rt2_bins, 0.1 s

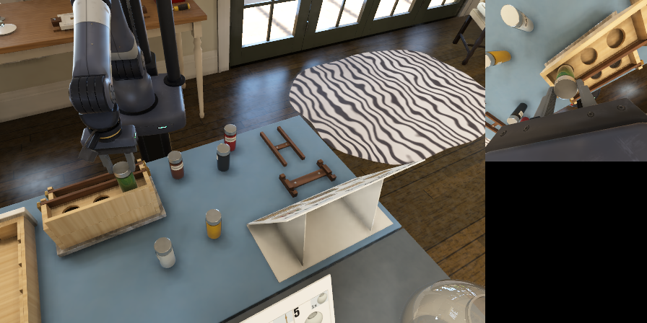R 510 -2 215, 0 0 -100, -5 -100 0, 42. Base. Camera 1051 166 820, -63 18 -75, 21 98 5

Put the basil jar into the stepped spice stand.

0 128 128 128 128 128 128 179 128 128 128
